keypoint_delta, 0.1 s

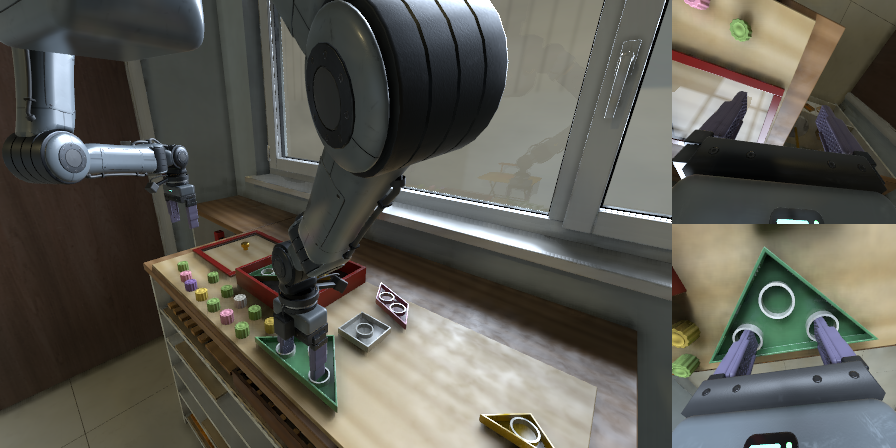R -63 437 448, 0 100 0, 73 0 -68, 77. L -496 336 932, 0 100 0, -84 0 55, 94. Base. Camera 1206, 0 35 94, 100 -1 0

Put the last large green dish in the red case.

R500473503529500472470500527 L500500500 B500500500
